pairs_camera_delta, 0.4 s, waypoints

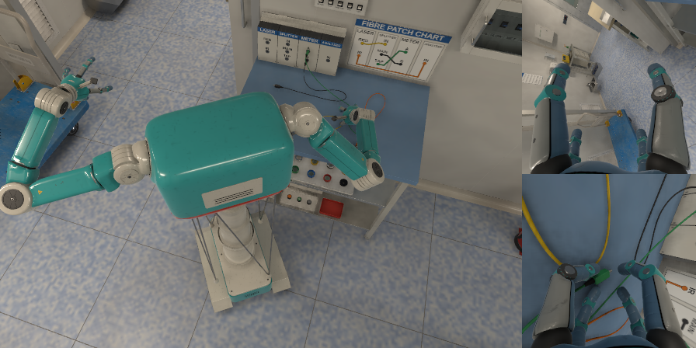R 385 -270 1688, -11 -21 97, 61 -78 -10, 39, tips 0 -26 123, 26 0 123, 0 26 123, -26 0 123. L -582 -320 1261, 11 -53 84, 91 38 12, 126, tips 0 73 123, 73 0 123, 0 -73 123, -73 0 123. Base. Camera 1364, -1 -49 -87

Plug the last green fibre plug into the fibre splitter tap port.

R: position x=-1 y=+3 z=+8 grip=-12 thumb thumb_x=+0 thumb_y=+7 thumb_z=+0 index index_x=-6 index_y=+0 index_z=+0 middle middle_x=+0 middle_y=-6 middle_z=+0 ring ring_x=+7 ring_y=+0 ring_z=+0 | L: position x=+0 y=+0 z=+0 | base forward=+0 left=+0 turn_left=+0.0
